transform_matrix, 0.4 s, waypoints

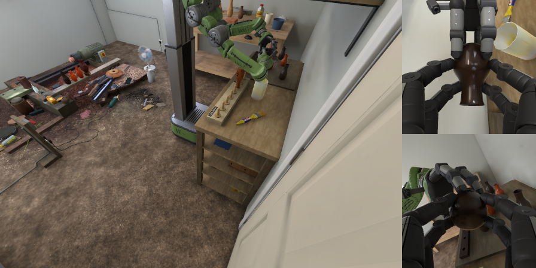R 582 -34 1056, -3 100 1, 87 3 -50, 30, tips 19 -23 146, 18 23 146, -18 25 146, -18 -26 146. L 582 -2 1060, 60 -72 -35, -50 1 -87, 45, tips 19 34 146, 18 -27 146, -18 -13 146, -18 21 146. Base. Camera 721 -1198 1514, -31 59 -75, 88 48 1
right matrix: 0.500 0.866 -0.030 0.582 0.002 0.034 0.999 -0.034 0.866 -0.500 0.015 1.056; gripper: 0.030; thumb: 0.019 -0.023 0.146; index: 0.018 0.023 0.146; middle: -0.018 0.025 0.146; ring: -0.018 -0.026 0.146
left matrix: -0.628 -0.497 0.599 0.582 -0.695 0.012 -0.719 -0.002 0.351 -0.867 -0.353 1.060; gripper: 0.045; thumb: 0.019 0.034 0.146; index: 0.018 -0.027 0.146; middle: -0.018 -0.013 0.146; ring: -0.018 0.021 0.146
base: 0.000 0.000 0.000

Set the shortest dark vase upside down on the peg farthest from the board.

right matrix: 0.500 0.865 -0.030 0.582 0.001 0.034 0.999 -0.037 0.866 -0.500 0.016 1.057; gripper: 0.015; thumb: 0.018 -0.001 0.137; index: 0.018 -0.011 0.130; middle: -0.018 -0.009 0.131; ring: -0.018 0.009 0.130
left matrix: -0.628 -0.497 0.599 0.581 -0.695 0.012 -0.719 0.002 0.350 -0.868 -0.352 1.060; gripper: 0.059; thumb: 0.019 0.043 0.146; index: 0.018 -0.037 0.146; middle: -0.018 -0.027 0.146; ring: -0.018 0.034 0.146
